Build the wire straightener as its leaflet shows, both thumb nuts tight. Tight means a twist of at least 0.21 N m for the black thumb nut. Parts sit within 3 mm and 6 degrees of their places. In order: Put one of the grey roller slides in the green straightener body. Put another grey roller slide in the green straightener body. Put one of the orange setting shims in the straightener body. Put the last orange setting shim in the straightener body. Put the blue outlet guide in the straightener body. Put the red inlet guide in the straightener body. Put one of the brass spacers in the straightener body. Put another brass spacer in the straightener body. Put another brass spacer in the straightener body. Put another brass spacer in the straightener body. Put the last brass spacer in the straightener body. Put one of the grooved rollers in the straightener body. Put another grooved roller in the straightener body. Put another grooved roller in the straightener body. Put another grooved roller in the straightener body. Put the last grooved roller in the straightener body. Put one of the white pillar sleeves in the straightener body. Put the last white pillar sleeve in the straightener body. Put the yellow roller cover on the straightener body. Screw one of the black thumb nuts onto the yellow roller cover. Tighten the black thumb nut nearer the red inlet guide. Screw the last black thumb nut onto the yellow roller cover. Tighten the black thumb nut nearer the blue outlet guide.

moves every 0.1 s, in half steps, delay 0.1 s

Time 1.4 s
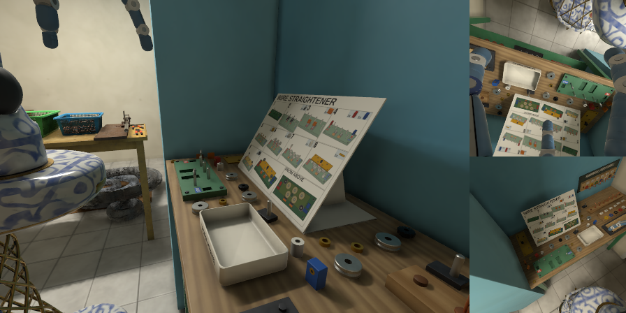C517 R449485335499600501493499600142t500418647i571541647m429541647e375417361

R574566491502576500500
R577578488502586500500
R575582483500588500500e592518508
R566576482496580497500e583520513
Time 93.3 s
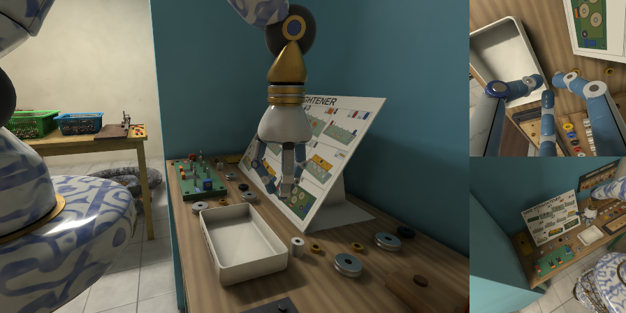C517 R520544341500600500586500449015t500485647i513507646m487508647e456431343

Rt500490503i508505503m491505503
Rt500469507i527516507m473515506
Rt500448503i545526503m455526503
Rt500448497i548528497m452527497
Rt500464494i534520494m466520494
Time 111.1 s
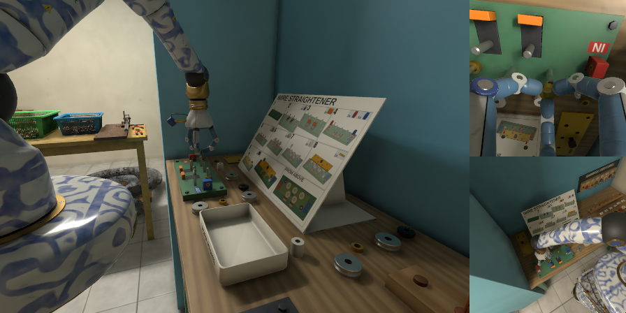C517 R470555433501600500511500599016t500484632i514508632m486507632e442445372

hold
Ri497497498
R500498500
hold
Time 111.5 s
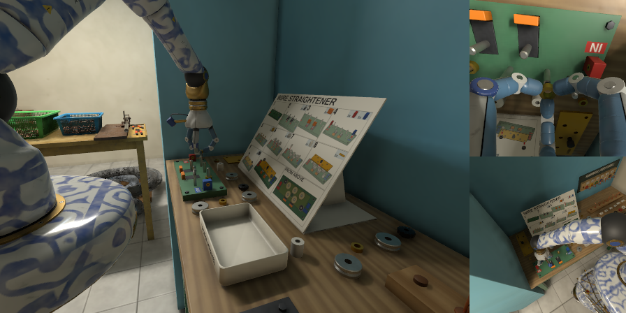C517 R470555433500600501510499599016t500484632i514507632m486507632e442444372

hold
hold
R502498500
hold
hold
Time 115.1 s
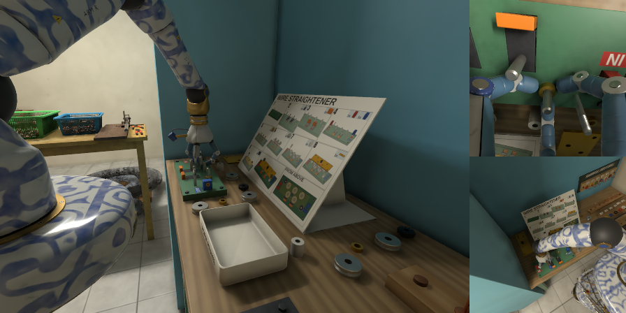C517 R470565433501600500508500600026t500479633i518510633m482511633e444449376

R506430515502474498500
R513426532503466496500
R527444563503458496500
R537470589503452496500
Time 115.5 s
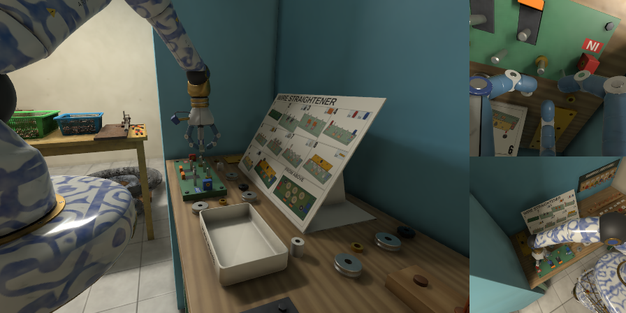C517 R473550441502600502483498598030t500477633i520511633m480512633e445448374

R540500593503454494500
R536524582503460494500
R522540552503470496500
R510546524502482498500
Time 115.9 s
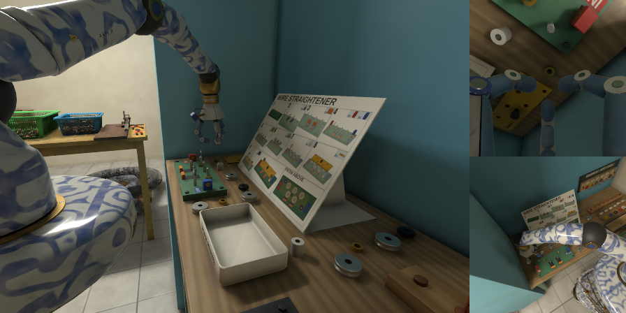C517 R480554458504600504454498589030t500477633i520511633m480512633e450464383

R503528507502492498500
R500510500502498498500
R500502500
hold
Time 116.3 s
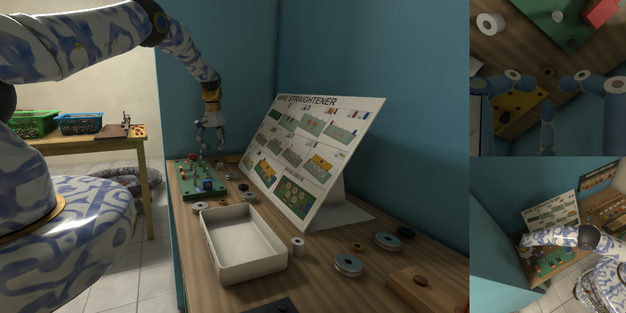C517 R481558459504600505451498587030t500477633i520511633m480512633e451467384

hold
R502520500
R502540500
R502548500
R502546500
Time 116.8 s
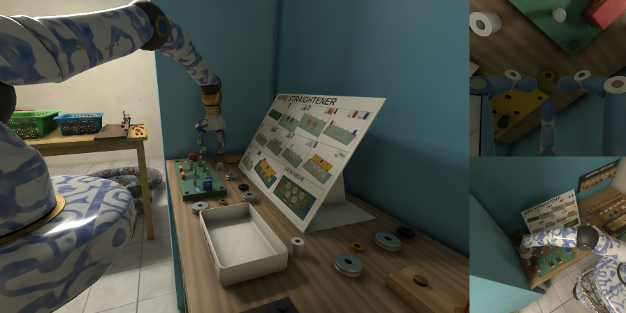C517 R481563459504600505451498587030t500477633i520511633m480512633e452470386

R502540500
R502532502
R502520500
R500506500
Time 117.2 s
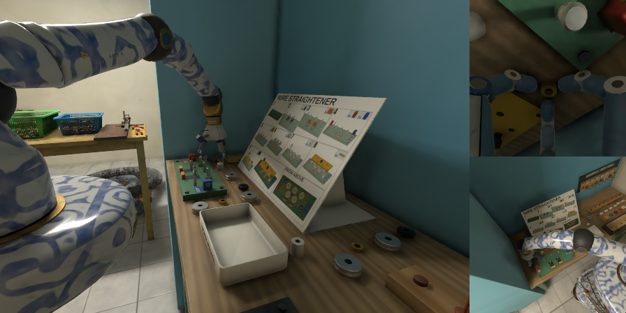C517 R481571459504600505451498587030t500477632i520511632m480512633e452475387

hold
Rt500503501i498499501m503499500
Rt500505501i496498501m505497500
hold
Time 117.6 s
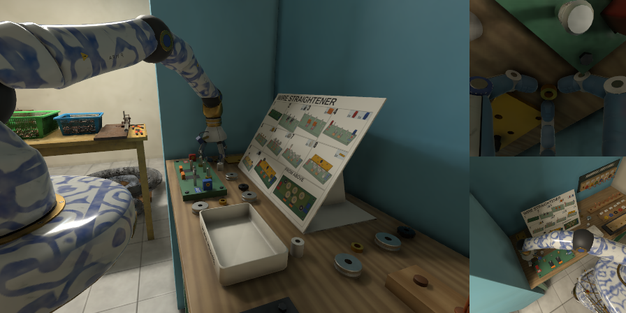C517 R481571459504600505451498587025t500480633i518510632m482511633e452475387

Rt500504500i496498501m505497500
Rt500503500i496498500m505497500
Rt500503500i496498500m505497500
Rt500499500i499500500m501499499
Rt500501499i497498499m503498497
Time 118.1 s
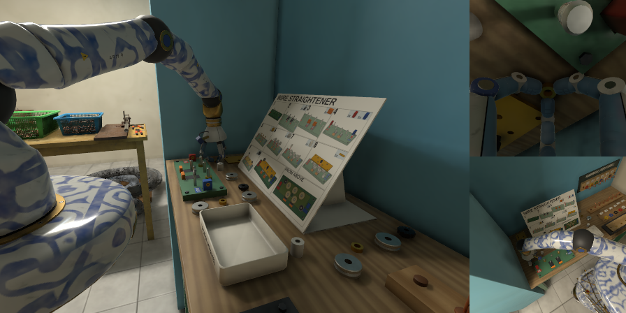C517 R481572459504600505451497587016t500483632i514508632m487507632e452474387

Rt500503498i495497497m506497495
Rt500503498
hold
Rm505498497
hold
Ri496498498
hold
R500496500
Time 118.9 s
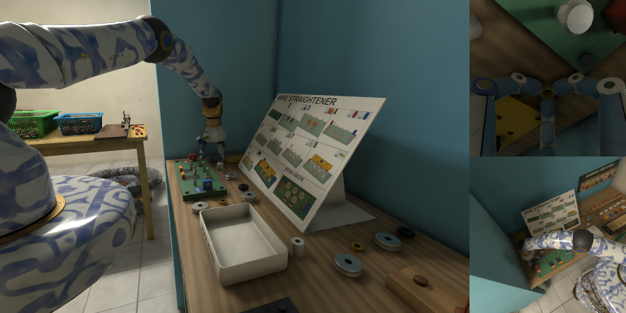C517 R481572459504600505451497587015t500484632i514508632m487507632e452475387

R500474498
R496446497
R495422495
R493412491
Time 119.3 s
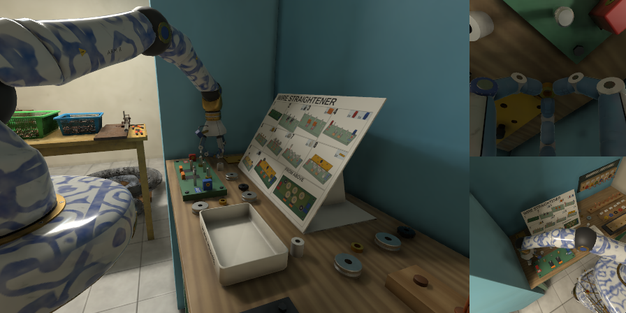C517 R481561459504600506451497587015t500484632i514508632m487507632e451468385

R485424463e481424467
R474444431500504500500
R460476409500520502500
R451506397498538502500
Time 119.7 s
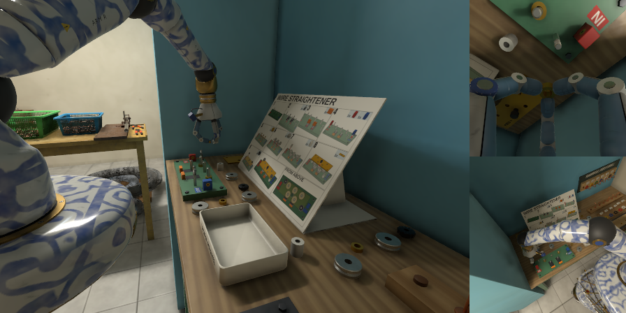C517 R475549446505600506457497590015t500484632i514508632m487507632e446449375

R448522403498554502500
R451524411500560502500
R463520427500548502500
R474514447498530502500
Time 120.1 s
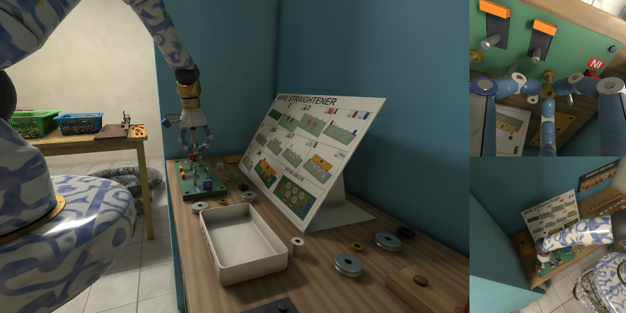C517 R466554426507600505495496600015t500484632i514508632m487507632e438438367

R486508474498514502500
R495502491
R498500498498502500500i496497497m504497497
hold
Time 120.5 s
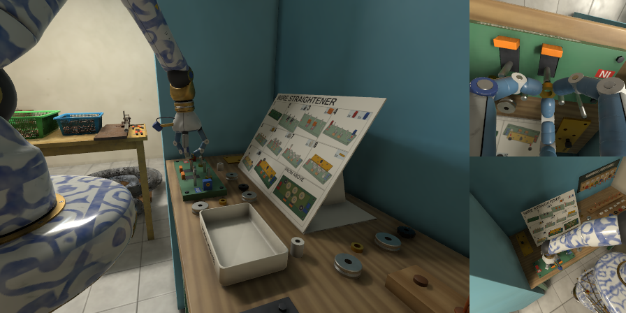C517 R464555423507600503502497600015t500484632i514507632m487507632e436437366

hold
hold
hold
R500510500
R500518500
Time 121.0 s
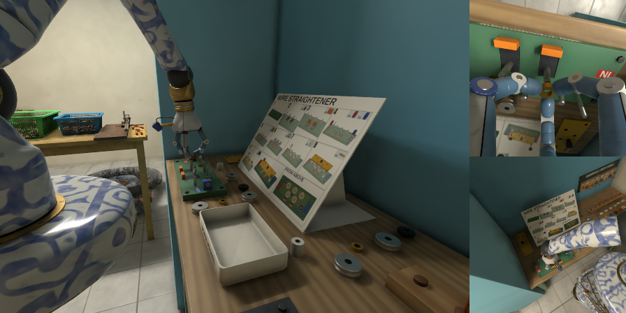C517 R464555423507600503502497600015t500484632i514507631m487507632e436437366

R502516500
R500510500
R500506500
R500506500
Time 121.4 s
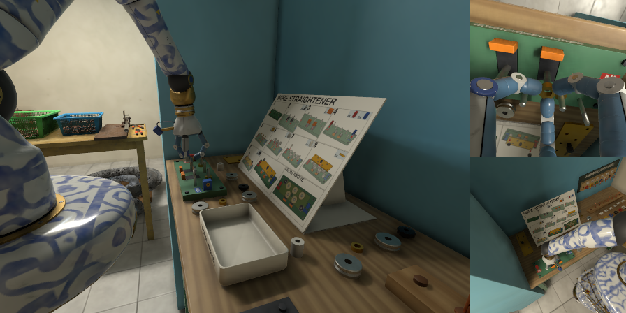C517 R464558423507600503502497600015t500484632i514507631m487507632e437438368

hold
R500502500
hold
hold
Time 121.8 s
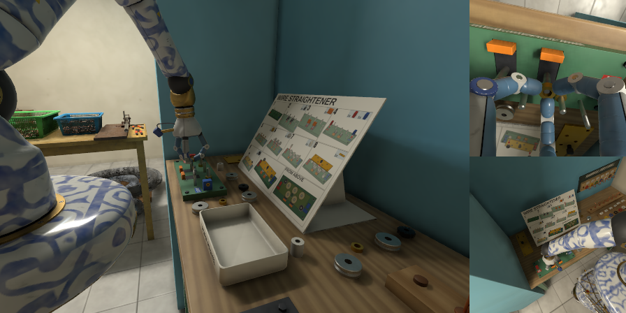C517 R464559423507600503502497600015t500484632i514507631m487507632e437439368

R500510500
R500522500
R500528500
R500526500
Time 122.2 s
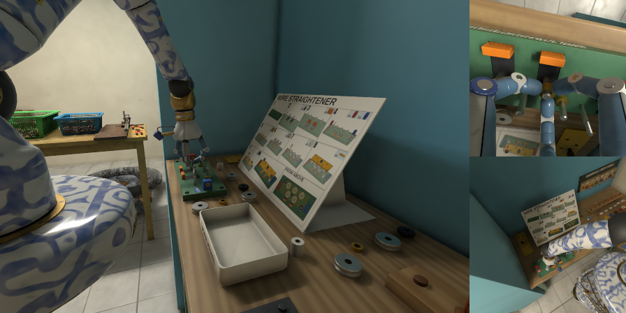C517 R464563423507600503502497600015t500484632i514507631m487507632e438441370

R500520500
R500514500t500502499i496499498m503498499
R500506500t500501500i499500500m501499500
Rt500499500i501500500m499500500
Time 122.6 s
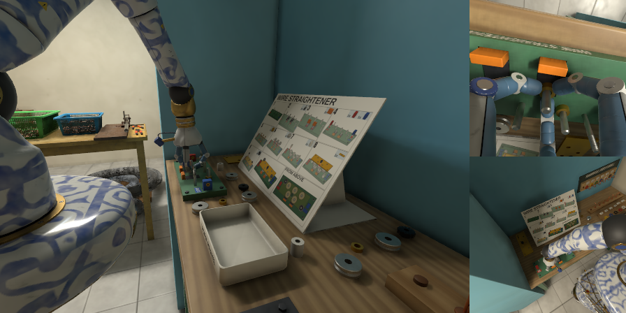C517 R464567423507600503502497600016t500483632i514507632m486507633e438443372

Ri502500500m499501499
Rt500498500i502501500m499501499
Rt500497500i502501500m498501500
Rt500497500i502501500m498501500
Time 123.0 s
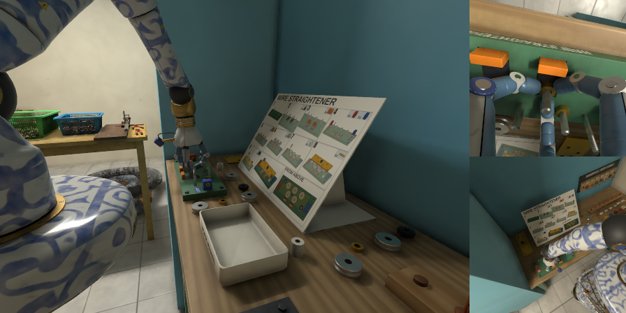C517 R464567423507600503502497600020t500481632i516508632m485508632e438442372

Ri502502500m497502500
hold
Rm498502500
hold
Ri501501501
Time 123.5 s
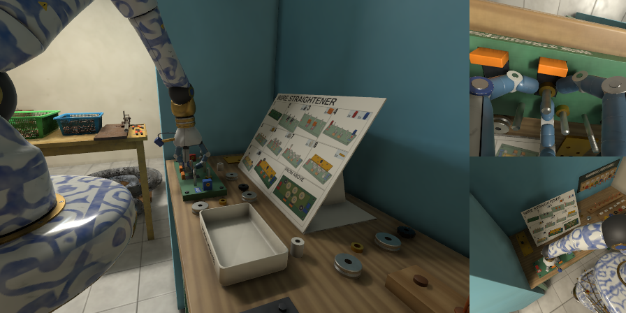C517 R464567423507600503502497600026t500479632i518510632m482510632e438442372

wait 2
R500474500
R503446496t500498501i501501500m498501501
R511430483
R520428465500498500500i501501500m499501500
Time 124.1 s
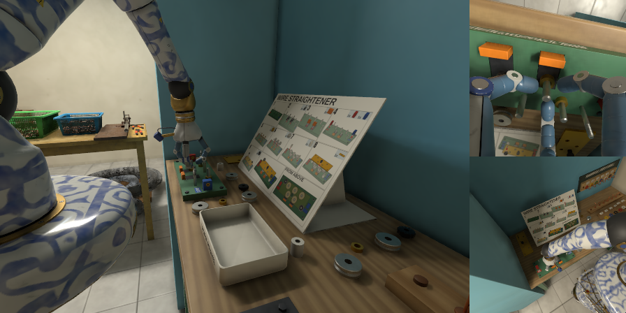C517 R464559422507600503502497600028t500478633i519511633m481511633e437437366

R536446439498492502500
R549470417498486502500
R560488402496474501500
R563496392493464503500e526482447
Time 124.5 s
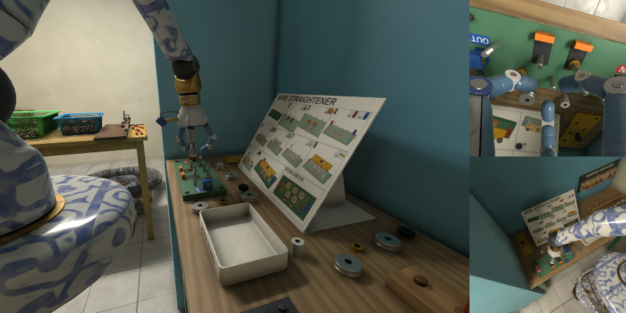C517 R473549408506600503493497600030t500477633i520512633m480512632e441429352

R566500389493460505500
R566504391495460505500
R558512402495464503500
R547526418496470501500
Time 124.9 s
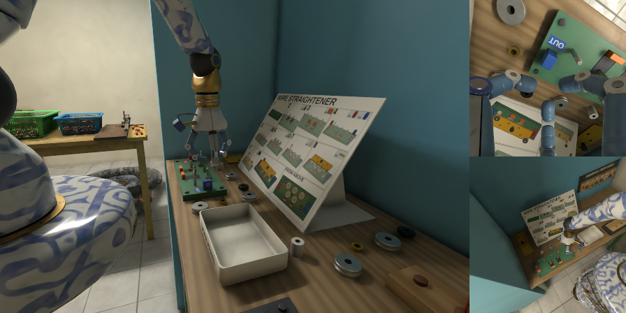C517 R487549384501600502464499593030t500477633i520512633m480512632e448427342

R527538454498480502500
R511542481498488502500
R503528496498494500500
hold
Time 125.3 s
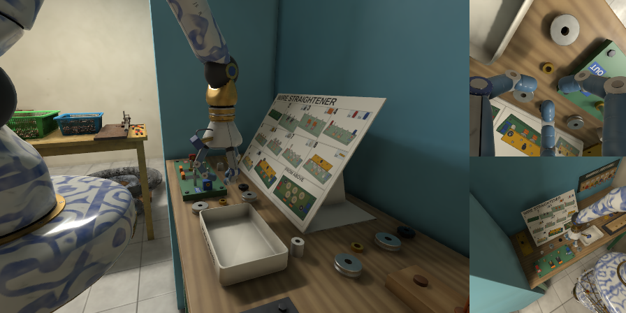C517 R492557375500600500451500587030t500477633i520512633m480512632e455430342

R500500500
R500500500500500500500
hold
R500502500
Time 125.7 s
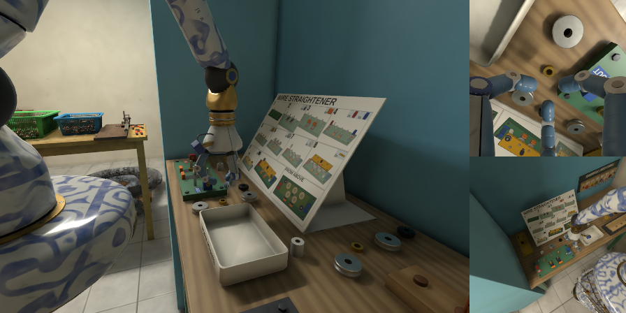C517 R492558375500600500451500587030t500477633i520512633m480512632e455430342

R500520500
R500538500
R498546500
R498546500
